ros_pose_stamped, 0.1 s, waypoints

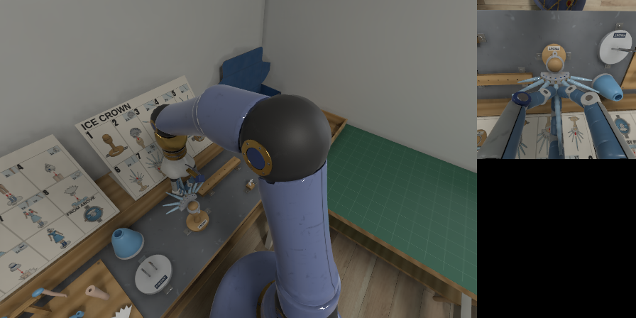R 423 230 194, -1 6 -100, -16 99 6, 5, tips 0 -10 147, 9 5 147, -10 6 147. Base. Camera 18 135 725, 67 -14 -73, -20 -98 0
pose: {position: {x: 0.4235, y: 0.2301, z: 0.1939}, orientation: {x: 0.080, y: -0.996, z: -0.029, w: 0.003}}
gripper: {position: 0.0049}
thumb: {thumb_x: 0.0000, thumb_y: -0.0099, thumb_z: 0.1466}
index: {index_x: 0.0086, index_y: 0.0052, index_z: 0.1466}
middle: {middle_x: -0.0099, middle_y: 0.0057, middle_z: 0.1466}
base: {forward: 0.0000, left: 0.0000, turn_left: 0.000}

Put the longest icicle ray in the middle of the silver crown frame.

pose: {position: {x: 0.4234, y: 0.2301, z: 0.1923}, orientation: {x: 0.080, y: -0.996, z: -0.029, w: 0.003}}
gripper: {position: 0.0002}
thumb: {thumb_x: 0.0000, thumb_y: -0.0068, thumb_z: 0.1452}
index: {index_x: 0.0042, index_y: 0.0026, index_z: 0.1443}
middle: {middle_x: -0.0053, middle_y: 0.0031, middle_z: 0.1443}
